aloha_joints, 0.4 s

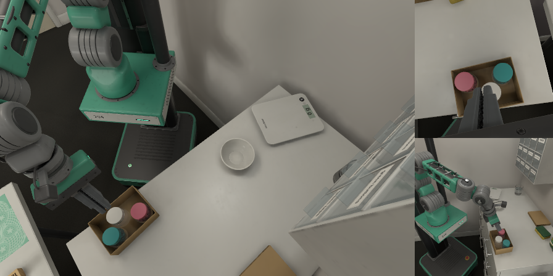R joints -2 -28 55 83 -27 51 -24, 508 124 155, 25 29 -92, 76 -65 0, 3. Torso joints 473. Camera 583 382 704, -45 -4 -89, -9 100 0
[-0.035, -0.488, 0.957, 1.444, -0.469, 0.897, -0.414, 0.03, 0.473]

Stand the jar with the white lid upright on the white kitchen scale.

[-0.012, -0.503, 0.977, 1.471, -0.463, 0.871, -0.449, 0.39, 0.473]
